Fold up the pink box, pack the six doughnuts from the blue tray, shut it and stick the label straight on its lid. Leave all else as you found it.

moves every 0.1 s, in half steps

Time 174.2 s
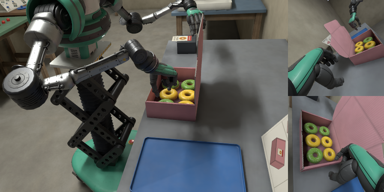C535 R504625435501600500580499560025t515519624i515575626m506544574r490540566l479539559e407586394 L552618552505586450491550586050t515486624i521421625m504421626r487420622l472418609e473615605

R491492465
R498500490
hold
hold
hold
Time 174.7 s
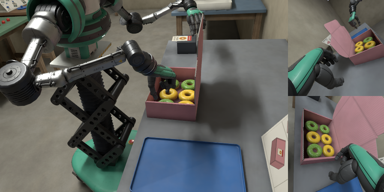C535 R503624431500600500578500562025t515519624i515575626m506544574r490540566l479539559e405583393 L552618552505587450491550586050t515486624i521421625m504421626r487420622l472418609e473615605

Rt500496501i500505501m500499505r500500501
Rt500487501i501515501m499503521r500497512l501498506
Rt500477500i504523500m498525542r498512541l500500526
Rt500474498i505522499m498549543r497539553l497523545
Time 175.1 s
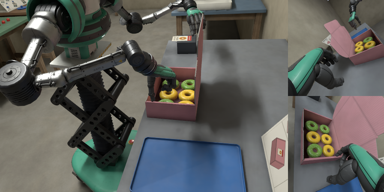C535 R503624431500600500578500562058t515502625i518594626m504556609r489542596l479536578e405583393 L552618552505587450491550586050t515486624i521421625m504421626r487420622l472418609e473615605

Rt500481497m499557527r497565539l492558538
Ri502508498m500533510r500548516l492558517
Rt500497499m500518500r501524501l497536498
Rt500499500r500512498l500514495
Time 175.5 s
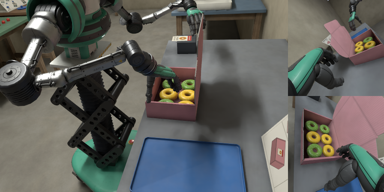C535 R503624431500600500578500562096t515488623i521605624m504603626r488600623l472598606e405583393 L552618552505587450491550586050t515486624i521421625m504421626r487420622l472418609e473615605

Rl500508496
hold
Rr500501499
hold
B496498500
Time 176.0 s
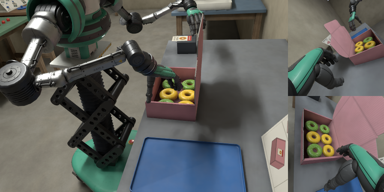C535 R503624431500600500578500562096t515488623i521606624m504606625r487607621l472603603e405583393 L552618552505587450491550586050t515486624i521421625m504421626r487420622l472418609e473615605

B486492499
B474486499
B464480499
B458476499
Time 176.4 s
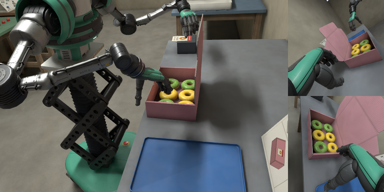C535 R491624427500600500579500562096t515488623i521606624m504606625r487607621l472603603e395583391 L540618548505586450491550586050t515486624i521421625m504421626r487420622l472418609e463615602

R494500498 B455474499
B458476499
B464480499
B473486499
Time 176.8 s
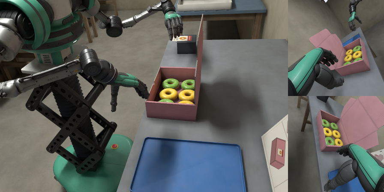C535 R472624422501600500579499562096t515488623i521606624m504606625r487607621l472603603e376583386 L521618543505587450492550586050t515486624i521421625m504421626r487420622l472418609e445615597

B485492499
hold
hold
hold
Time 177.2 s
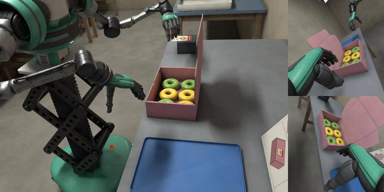C535 R471624421500600500579500561096t515488623i521606624m504606625r487607621l472603603e371583385 L520618542505587450491550586050t515486624i521421625m504421626r487420622l472418609e441615596

hold
hold
hold
hold
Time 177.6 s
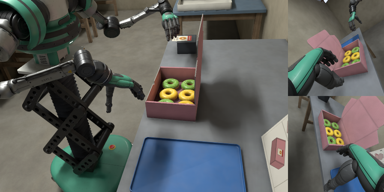C535 R470624421501600500579500561096t515488623i521606624m504606625r487607621l472603603e371583385 L519618542505587450492550586050t515486624i521421625m504421626r487420622l472418609e441615596

hold
hold
hold
hold
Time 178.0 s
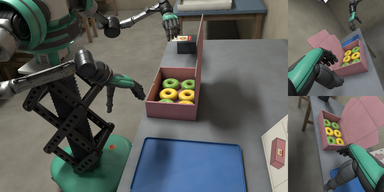C535 R470624421500600500579500561096t515488623i521606624m504606625r487607621l472603603e371583385 L520618542505587450492550586050t515486624i521421625m504421626r487420622l472418609e441615596

R501500498502502501500t500503501i500498501m500499500r500499500l500499500 L500500500499498502500
R518492495510512501500t500511501i500490501m500493500r500493500l500495503 L510496501495490512500
R533482489517522502500t500516501i500485501m500488500r500488500l500492504 L519492503490482520500
R544476486521530500500t500513500i500488500m500487500r500488500l500489504 L526488504488478526500
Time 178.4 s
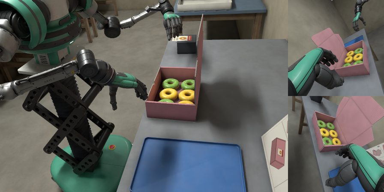C535 R474621420500600508585496553079t515501624i521593625m504597625r488597621l472596606e373584385 L522617542501584446480553583050t515486624i521421625m504421626r487420622l472418609e441615595

R546474484523532501500t500512500i500489500m500488500r500488500l501490504 L526488504486476528500
R544474486524532500500t500506500i500488500m500488500r500487500l500491502 L526486504486474528500
R544474486524532500500t500507500i500495500m500488500r500488500l500493501 L524488506488474529500
R546474487523532501500t500505500i500496500m500495500r500495500l500496500 L524488506488474529500
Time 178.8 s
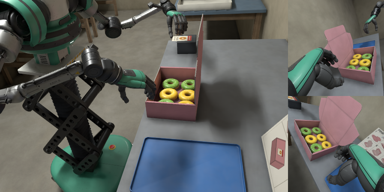C535 R484616418502597524594490532057t515510624i521582625m504582625r488582621l472584610e378589386 L527614543494579439455553572050t515486624i521421625m504421626r487420622l472418609e443615594

R544476486523532501500t500505500i500498500m500496500r500497500l500497500 L524488506486474528500
R544476486523532501500i500497500m500499500 L524488503486474528500
R544476486524532500500t501512499i500492499m500496500 L523488504486476528500
R544474486524532500500t500502500i500499500m500499500 L523488504486476528500
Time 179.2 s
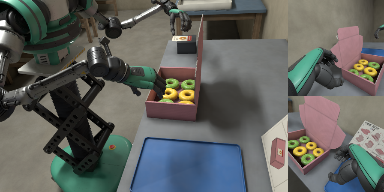C535 R493610416508592539599488508044t516519624i521576625m504579625r488580621l472582610e384592388 L532610544491571430434548557050t515486624i521421625m504421626r487420622l472418609e443615594

R544476486523534501500t500498500 L523488504486474528500
R544476486523534501500 L524488503486474528500
R543476487523532501500 L523488504486476528500
R543476487524532500500 L523488504488476529500
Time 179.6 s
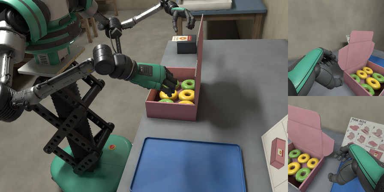C535 R503604414517584551598490484049t515515624i521579625m504579625r488580621l472582610e389594389 L536607544491562422416538540050t515486624i521421625m504421626r487420622l472418609e443616593

R543476487524532500500 L523486504488474529500
R546476487524532500500 L524488503486474528500
R550478488523532501500 L523490501486476528500
R563488492523528501500 L525492498485476529500
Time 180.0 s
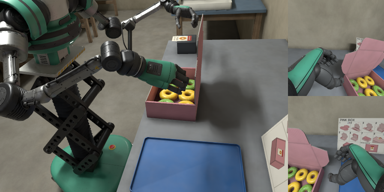C535 R513599411528575559592496461050t515515624i521579625m504579625r488580621l472582610e396596391 L541604544493552415405522521050t515486624i521421625m504421626r487420622l472418609e443615593

R575498497520520502500 L527492497485476529500
R578516505513506501500 L532498491482478527500
R573528511506496500500 L534504482479482527500
R546524508500494500500 L540518466475488523500
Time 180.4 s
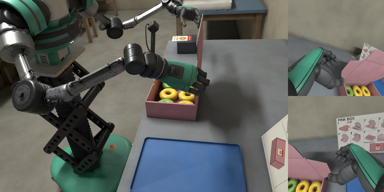C535 R528602413529570565591501459050t515515624i521579625m504579625r488580621l472582610e410597397 L548603542497539408400505505050t515486624i521421625m504421626r487420622l472418609e445615591

L545528452473496516500
R500504500 L544540440472504510500
L539540441475506504500
L524528460486504501500
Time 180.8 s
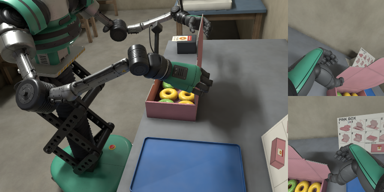C535 R529602413529571564591500459050t515515624i521579625m504579625r488580621l472582610e412597398 L556610530493521403400499507050t515486624i521421625m504421626r487420622l472418609e452615580

hold
L500502500
hold
hold
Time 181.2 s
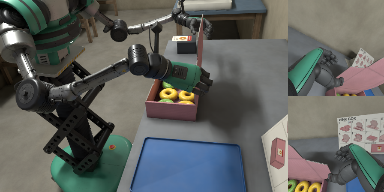C535 R529602413529571564591500459050t515515624i521579625m504579625r488580621l472582610e412597398 L557610530493521403400500507050t515486624i521421625m504421626r487420622l472418609e453615578

hold
hold
hold
hold
L498500499498500499500e501496514
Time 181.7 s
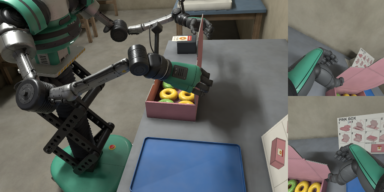C535 R529602413529571564591500459050t515515624i521579625m504579625r488580621l472582610e412597398 L557611529493521403400500507050t515486624i521421625m504421626r487420622l472418609e453615578

Le500486540
Le501474562
L500504500e503466566
Le505462561
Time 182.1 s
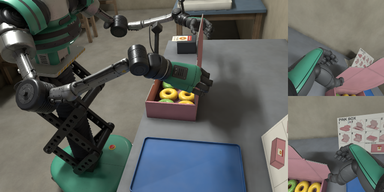C535 R529602413529571564591500459050t515515624i521579625m504579625r488580621l472582610e412597398 L557610529493521402400500507050t515486624i521421625m504421626r487420622l472418609e453611588

L498502499e508458555
L497502500499500502500e509456550
Le511456545
Le512456537
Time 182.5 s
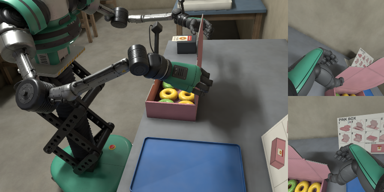C535 R529602413529571564591500459050t515515624i521579625m504579625r488580621l472582610e412597398 L557610529493520402400500507050t515486624i521421625m504421626r487420622l472418609e454603599

L500502500e512456532
R500504503t500503500i500497500m500497500r500497500l500499500 L498502496t500497500i500503500m500503500r500503500l500502500e513460525
R505520518t500505500i500495500m500495500r500495500l500497500 L496508475t500495500i500505500m500505500r500505500l500504500e511478509
R512540535i500495500r500495500 L491514452500502500500t500495500i500505500m500505500r500505500l500504500
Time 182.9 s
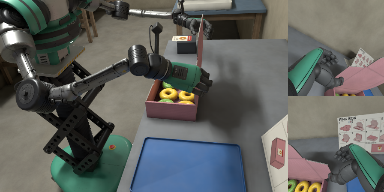C535 R529603414529571564591500459045t515517624i521576625m504577625r488578621l472581610e412598399 L557611528493521402400500507045t515483624i521424625m504423626r487423622l473420609e456595603

R516552546t500504500i500495500m500495500r500495500l500497500 L489518437t500496500i500505500m500505500r500505500l500504500
R515550543500498500500t500504500i500495500m500495500r500495500l500497500 L492518440t500496500i500505500m500505500r500505500l500504500
R509530526i500495500m500495500r500495500l500497500 L493510459i500505500m500505500r500505500l500504500
R502514510t500503500i500495500m500495500r500495500l500497500 Lt500496500i500505500m500505500r500505500l500504500
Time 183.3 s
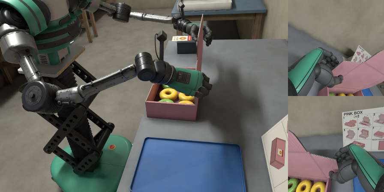C535 R532612422528571565592500460034t515522624i521570625m504570625r488571621l472577610e413601402 L555614516492520402400500508034t515479624i521430625m504430626r487429622l473425609e458598599

Rt500504500i500495500m500495500r500495500l500497500 Lt500496500i500505500m500506500r500505500l500504500
R499502502i500494500m500495500r500495500l500497500 Lt500496500i500505500m500506500r500505500l500505500
Rt500504500i500494500m500495500r500495500l500496500 Lt500496500i500505500m500506500r500505500l500505500
Rt500504500i500494500m500495500r500495500l500496500 Lt500496500i500505500m500506500r500505500l500505500
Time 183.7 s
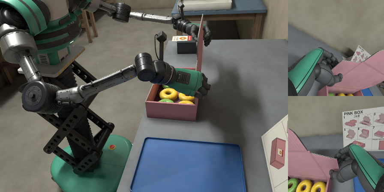C535 R532612423528571565592500460023t516525624i521563626m504564625r488565621l472573610e413601402 L555613516492521402400500508022t515474624i521436625m504437626r487435622l473431609e458598600

Rt499504500i500494500m500495500r500495500l500496500 Lt500496500i500505500m500506500r500506500l500505500
Rt499504500i500494500m500495500r500495500l500495500 L500502500t500496500i500505500m500506500r500506500l500505500
Rt500504500i500494500m500495500r500495500l500494500 Lt500496500i500505500m500506500r500506500l500506500
Rt500504500i500494500m500495500r500495500l501494500 Lt500495500i500506500m500506499r500506500l500506500
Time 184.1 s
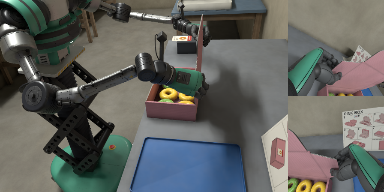C535 R532612422528571565592500460012t515530624i521556626m504558625r488559622l472567610e413601402 L555614516492521402400500508011t515469624i521443626m504444626r487442622l473437609e458598599

Rt500504500i500495500m500495500r500495500l501494500 Lt500495500i500506500m500500499r500506500l500506500
Rt500505500m500495500r500495500l500494500 Lt499495500i500505500r500505500l500506500
Rt500505500m500496500r500495500l500494499 Lt499495500r500501499l500506500
R497502500500502500500t500501500i500497499m500500499r500495500l500493499 L498502499500498500500t500495500
